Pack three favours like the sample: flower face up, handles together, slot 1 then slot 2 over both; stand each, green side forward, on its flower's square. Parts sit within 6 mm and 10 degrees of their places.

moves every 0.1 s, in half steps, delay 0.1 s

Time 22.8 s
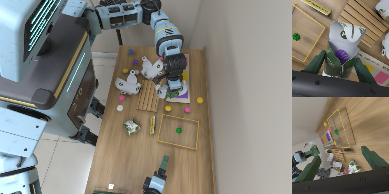C561 R511689273531557576478582447100e420648207 L525689359499600500474500597070e501627434

R537518585e558520530 L530478398498410501500
R541518590e563518534 L528480399498412501500
R536516581 L525482408500420500500
R525514559 L518488431500438500500
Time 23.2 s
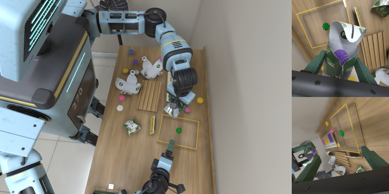C561 R519692291531557576479582447100e431652213 L532685336500600500420500560070e505626412

R515506535500502500500 L512492458499462498500
R505502517 L505496484499484498500
hold
L500500500500500500500
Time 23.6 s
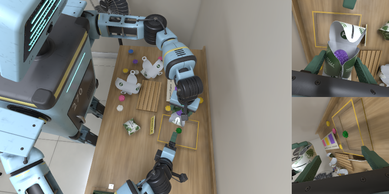C561 R522694298531557576478582447100e437655217 L534683329500600500408500538070e505626400

hold
hold
hold
R500500513
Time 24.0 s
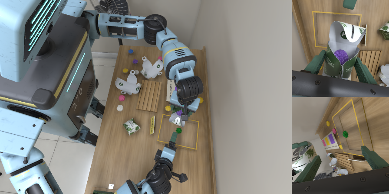C561 R522694298531557576478582447100e437655217 L534683329500600500408500538070e505626400

R502500525
R506498540
R511496547
R515492546
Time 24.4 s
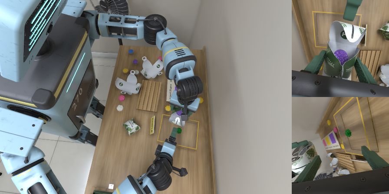C561 R522694304531557576478582447100e440655219 L534683329500600500408500538070e505626400

R517490539
R513490527
R508494518
R504498513
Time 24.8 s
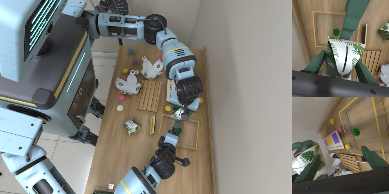C561 R525692311531557576478582447100e445656223 L534683329500600500408500538070e505626400

R504500511
R502500508
R502502506
hold
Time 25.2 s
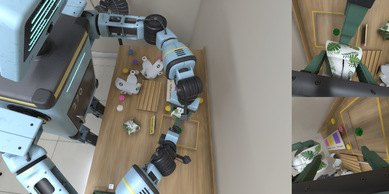C561 R526691314532557576478582447100e447656225 L534683329500600500408500538070e505626400

hold
hold
R501500502
R501500504
hold
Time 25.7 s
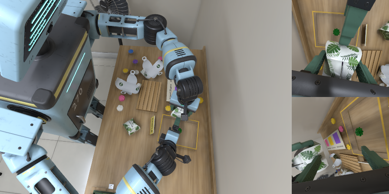C561 R526692314531557576478582447100e447656225 L534683329500600500408500538070e505626400

hold
hold
R498502492
R494504481 L500500500500502500500
R488506464 L500500500500514500500
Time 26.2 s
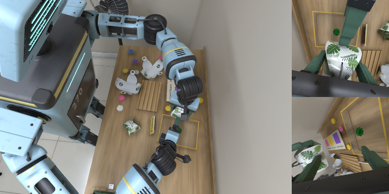C561 R526692314531557576478582447100e447656225 L534683329500600500408500538070e505626400

R484506450 L500500500500532500500
R482508443 L500500500500560500500
R482508445 L500500500500582500500
R487506458 L501500502500592500500
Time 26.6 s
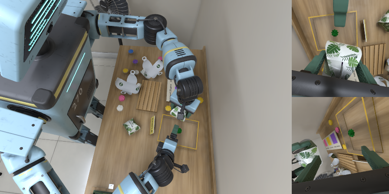C561 R523693304532557576478582447100e441656220 L534683329500600500420500560070e505626400

R491502473 L501500502500594500500
R496502489 L500500500500596500500
L500500500500596500500
L500500500499596498500
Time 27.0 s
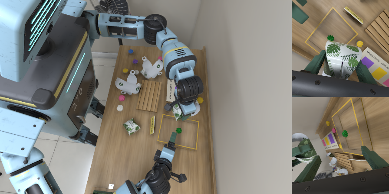C561 R521694297531557576478582447100e436655217 L534683329500600500478500598070e505626400

R500500500 L500500500499594498500
L500498500500594500500
L500498500500596500500
L500500500500596500500
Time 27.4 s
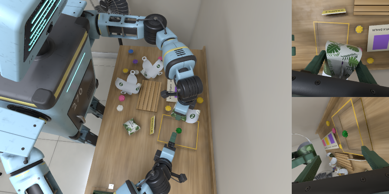C561 R521694297531557576478582447100e436655217 L534683329500600500548500588070e505625400

L501500502500596500500
L500500500500596500500
L500500500500596500500
L500500500500594500500
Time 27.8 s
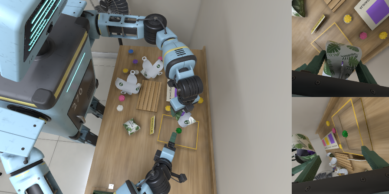C561 R521694297531557576478582447100e436655217 L534683329500600500594500535070e505625400

L500500500500590500500
L500500500500570500500
L500500500500546500500
L500500500500524500500
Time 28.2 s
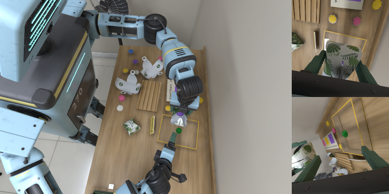C561 R521694297531557576478582447100e436655217 L534683329500600500596500472070e505625400

hold
hold
hold
hold
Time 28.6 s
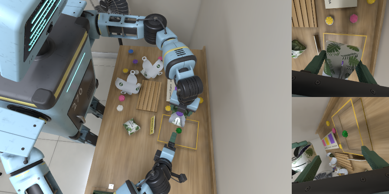C561 R521694297531557576478582447100e436655217 L534683329500600500592500462070e505625400

R502500512e509494501
R506498525
R511496541
R513496548
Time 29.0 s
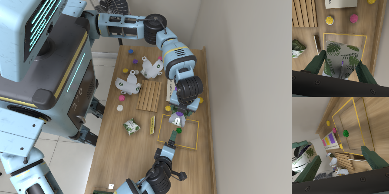C561 R521694300531557576478582447100e438655218 L534683329500600500593500462070e505625400

R515494548
R517490541
R514490531
R509494522
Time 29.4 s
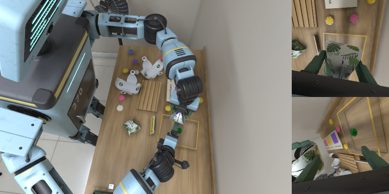C561 R525692310531557576478582447100e445655223 L534683329500600500593500462070e505625400

R505498515
R504500511
R502500508
R502500506
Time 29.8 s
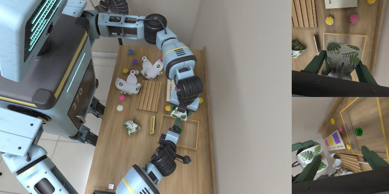C561 R526691314531557576478582447100e447656225 L534683329500600500593500462070e505625400

hold
hold
R501500502
hold
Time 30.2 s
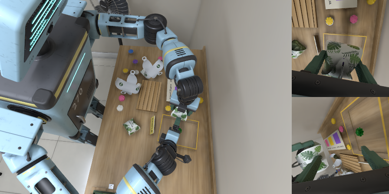C561 R526691314532557576478582447100e448656225 L534683329500600501593500462070e505625400

hold
R496500489
R489498472 L500500500
R479496446 L502508512498498501500
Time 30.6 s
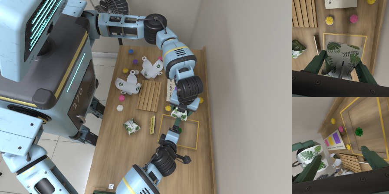C561 R526691312532557576478582447100e447656225 L534683329500600500593500462070e505625400

R471494428 L507518527498494501500
R469494415 L512532551500490500500
R466492412 L516544570500486500500
R466492412 L519550580500484500500
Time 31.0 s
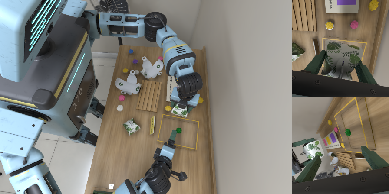C561 R520690296532557576478582447100e437654217 L536688337500600500595500467070e505627406

R466492414e445474465 L520552582500484500500e493516563
R467494416 L520552582500482500500
R470494419 L520552582500482500500
R477496440 L519554580501486502500
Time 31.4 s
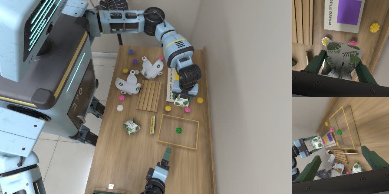C561 R512689278532557576478582447100e424649209 L540700355500600500598500480070e504632420

R486496463 L519550578500488500500
R495500483 L518548576500490500500
R500500494 L517548572
R500500500 L517546568500498500500
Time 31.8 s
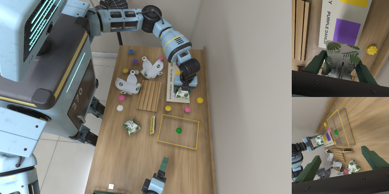C561 R510688270532557576478582447100e419647206 L544711372500600500599500488070e500637431

L516542562
L511534547
L507522529
L504510513
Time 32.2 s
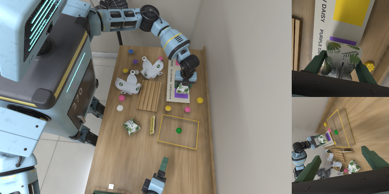C561 R510688270531557576478582447100e419647206 L547719384500600500599500488070e497640438

hold
L500498500
hold
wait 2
L501510496500498500500
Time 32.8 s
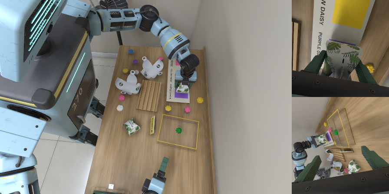C561 R510688270531557576478582447100e419647206 L547720385500600500599500488070e497641438

L499524490
L498534488
L500538487
L499528492500498500500
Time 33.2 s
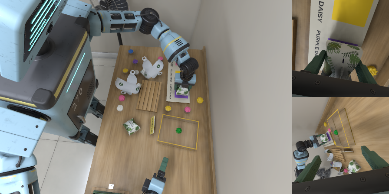C561 R510688270531557576478582447100e419647206 L547725383500600500599500489070e497643436

L499516498500498500516
L500506500
L500504500
hold
